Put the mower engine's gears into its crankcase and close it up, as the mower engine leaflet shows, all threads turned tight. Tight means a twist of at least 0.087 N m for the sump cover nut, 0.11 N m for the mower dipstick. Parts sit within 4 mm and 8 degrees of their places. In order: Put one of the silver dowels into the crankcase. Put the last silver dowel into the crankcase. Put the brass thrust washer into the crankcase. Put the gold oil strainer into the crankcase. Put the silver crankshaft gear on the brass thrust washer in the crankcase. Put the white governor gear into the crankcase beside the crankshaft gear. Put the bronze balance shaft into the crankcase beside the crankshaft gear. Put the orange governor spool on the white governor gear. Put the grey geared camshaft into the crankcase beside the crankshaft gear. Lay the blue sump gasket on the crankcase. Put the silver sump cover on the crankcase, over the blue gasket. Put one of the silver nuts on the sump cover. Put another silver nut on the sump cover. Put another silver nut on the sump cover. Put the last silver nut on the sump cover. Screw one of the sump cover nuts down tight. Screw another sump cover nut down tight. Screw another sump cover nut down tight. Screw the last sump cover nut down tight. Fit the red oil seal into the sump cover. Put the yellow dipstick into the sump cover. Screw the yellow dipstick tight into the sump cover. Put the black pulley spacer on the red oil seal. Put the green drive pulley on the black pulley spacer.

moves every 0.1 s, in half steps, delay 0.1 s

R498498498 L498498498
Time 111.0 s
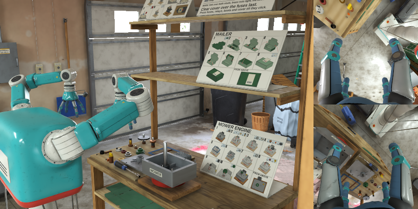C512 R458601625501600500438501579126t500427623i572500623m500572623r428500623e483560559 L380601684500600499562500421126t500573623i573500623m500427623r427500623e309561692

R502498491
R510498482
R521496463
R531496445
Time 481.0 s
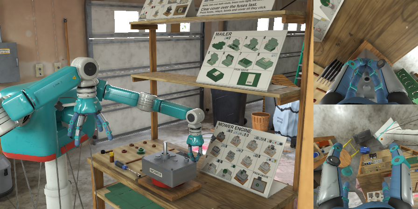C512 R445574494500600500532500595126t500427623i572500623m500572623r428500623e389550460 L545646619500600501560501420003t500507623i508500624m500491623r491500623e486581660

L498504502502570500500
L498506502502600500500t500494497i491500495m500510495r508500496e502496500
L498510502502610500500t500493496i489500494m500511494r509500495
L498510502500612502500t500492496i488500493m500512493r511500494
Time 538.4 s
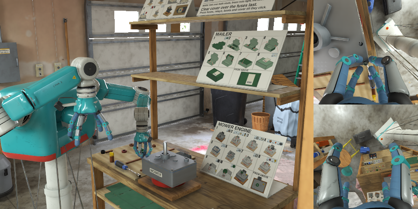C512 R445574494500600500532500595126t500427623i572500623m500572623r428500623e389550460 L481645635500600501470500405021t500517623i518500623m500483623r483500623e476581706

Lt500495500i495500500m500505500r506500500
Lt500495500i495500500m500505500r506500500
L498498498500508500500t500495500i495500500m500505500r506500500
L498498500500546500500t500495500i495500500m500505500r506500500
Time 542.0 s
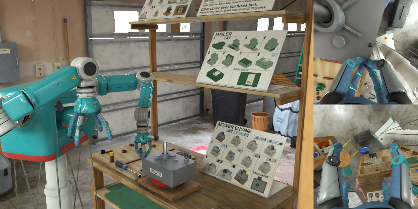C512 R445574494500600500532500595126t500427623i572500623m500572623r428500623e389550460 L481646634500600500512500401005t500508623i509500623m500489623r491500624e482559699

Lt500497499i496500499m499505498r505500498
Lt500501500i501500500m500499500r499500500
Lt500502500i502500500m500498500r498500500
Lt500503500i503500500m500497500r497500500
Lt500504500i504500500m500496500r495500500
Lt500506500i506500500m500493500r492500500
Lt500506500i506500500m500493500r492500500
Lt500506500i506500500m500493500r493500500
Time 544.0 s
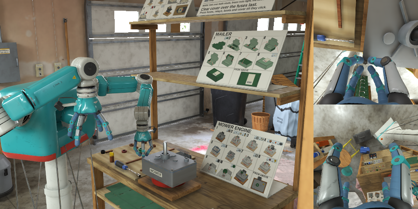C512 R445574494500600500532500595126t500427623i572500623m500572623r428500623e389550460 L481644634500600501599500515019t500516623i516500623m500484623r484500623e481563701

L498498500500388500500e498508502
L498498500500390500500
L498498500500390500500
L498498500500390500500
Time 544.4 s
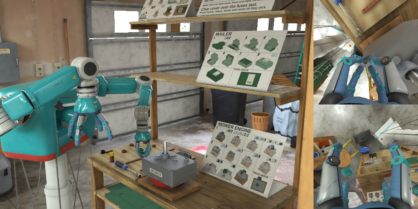C512 R445574494500600500532500595126t500427623i572500623m500572623r428500623e389550460 L481644634499600501555500583019t500516623i517500623m500483623r484500623e480566702

L500496500500390500500
L500498500500390500500
L498498500500388500500e498508502
L498498500500390500500
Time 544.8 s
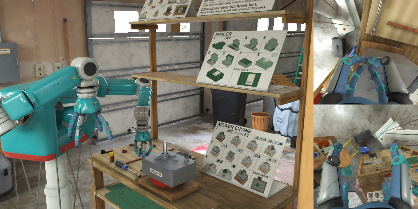C512 R445574494500600500532500595126t500427623i572500623m500572623r428500623e389550460 L481644634499600501475499597019t500516623i517500623m500483623r484500623e479569703

L498496500500390500500
L498498500500388500500
L498498502500388500500
L500498500500390500500
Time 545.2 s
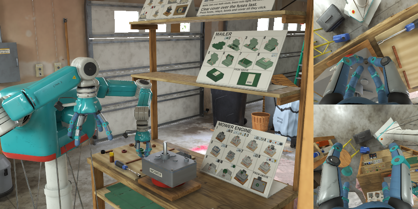C512 R445574494500600500532500595126t500427623i572500623m500572623r428500623e389550460 L481644634499600501412499547019t500516623i517500623m500483623r484500623e479572704

L498498500500390500500e497510505
L498498500500390500500
L498496500500390498500
L498498500500390500500
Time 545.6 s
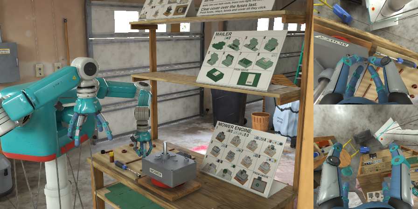C512 R445574494500600500532500595126t500427623i572500623m500572623r428500623e389550460 L481644634499600501406499465019t500516623i517500623m500483623r484500623e478575705

L498502500500390500500
L500504500500396500500
L498504500500434500500
L498500500
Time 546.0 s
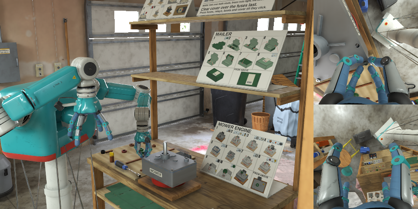C512 R445574494500600500532500595126t500427623i572500623m500572623r428500623e389550460 L481645634499600501460500408019t500516623i517500623m500483623r484500623e476580705

hold
hold
hold
Lt500496500i496500500m500504500r504500500
Lt500495500i495500500m500505500r505500500
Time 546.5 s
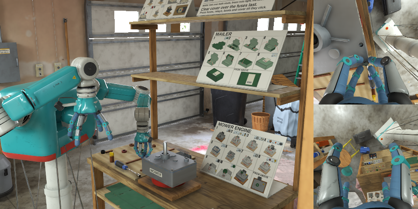C512 R445574494500600500532500595126t500427623i572500623m500572623r428500623e389550460 L481645634499600501470500405019t500516623i517500623m500483623r484500623e476580705

Li495500500m500505500
Lt500495500i495500500m500506500r505500500
Lt500495500i495500500m500506500r505500500
Li495500500m500506500r501500500
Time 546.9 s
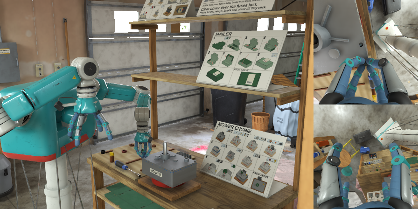C512 R445574494500600500532500595126t500427623i572500623m500572623r428500623e389550460 L481645634499600501470500405008t500510623i511500623m500488624r488500624e476580705

Lt500500499i494500500m500501499
Lt500497498i495500497m500507496r506500497
Lt500493496i490500493m500513492r513500493
Lt500492496i488500492m500515492r515500492
L498500500500508500500t500495497i492500495m500511494r511500494e502492502
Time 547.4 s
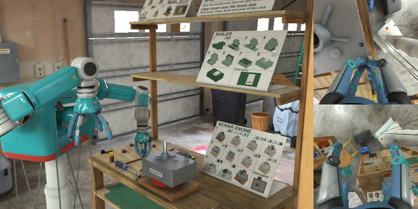C512 R445574494500600500532500595126t500427623i572500623m500572623r428500623e389550460 L481645634499600501470500405003t500507622i508500623m500491623r491500623e476580705

L498504500500546498500t500496498m500508496r508500496
L498506500500586498500i492500496m500509495r509500496
L498508500500606500500t500494497i491500495m500511494r510500495
L500510500500612500500i490500494m500512494r511500494
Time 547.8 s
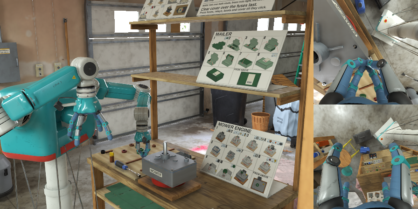C512 R445574494501600500532500595126t500427623i572500623m500572623r428500623e389550460 L481645634500600500433501426001t500507622i507500622m500493622r492500622e477578705

L500510500500612500500t500493496i488500493m500513493r513500493
L500510500502612500500t500492495i487500492m500514491r514500492e507484494
L500510500502612502500t500491495i486500492m500515491r515500491
L500510500500612502500
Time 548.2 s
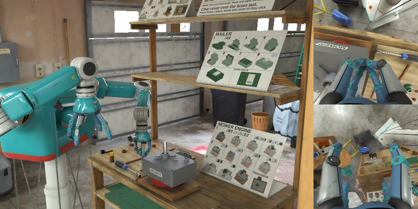C512 R445574494501600500532500595126t500427623i572500623m500572623r428500623e389550460 L481645634501600501400501501000t500506621i507500622m500493622r492500622e478574704

L500510500500612500500
L500510500500612500500
L500510500502610500500
L500510500502610500500e507484493
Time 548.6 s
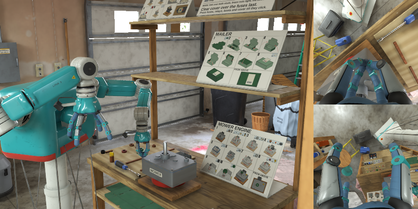C512 R445574494501600500532500595126t500427623i572500623m500572623r428500623e389550460 L481645634500600500434500575000t500506621i507500622m500494622r492500622e479571704

L500510500500612500500
L500510500500612502500
L500510500500612502500
L500510500500612500500
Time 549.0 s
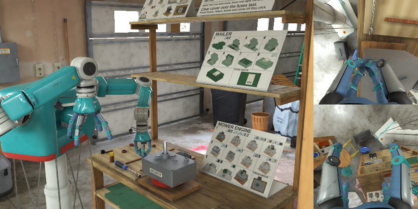C512 R445574494501600500532500595126t500427623i572500623m500572623r428500623e389550460 L481645634500600500510500599000t500506621i507500622m500494622r492500622e480567703

L500510500500612500500
L500510500500612500500
L500510500500612500500
L500510500500612498500e505488487
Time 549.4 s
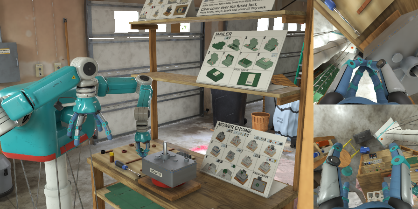C512 R445574494501600500532500595126t500427623i572500623m500572623r428500623e389550460 L481645635499600500581500559000t500506621i507500622m500494622r492500622e480565702

L500510500500612500500
L500510500500612500500
L500510500500612500500
L500510498500612500500
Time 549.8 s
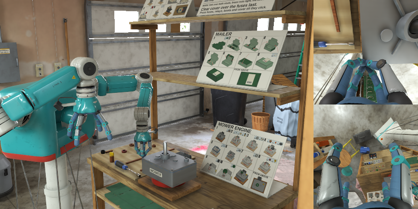C512 R445574494501600500532500595126t500427623i572500623m500572623r428500623e389550460 L481645635500600500598500480000t500506621i507500622m500493622r492500622e481561700

L500510498500612500500
L500510498500612500500
L500510498500612500500e504492491
L500510498500604500500e505488487
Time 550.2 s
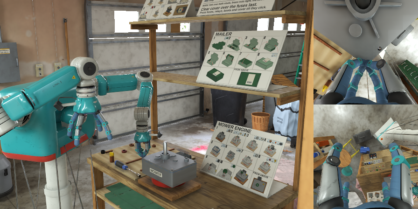C512 R445574494501600500532500595126t500427623i572500623m500572623r428500623e389550460 L481645635500600501551500414000t500506621i507500622m500493622r492500622e482559699

L498510498500566500500e504498489
L498510498500524500500
hold
hold
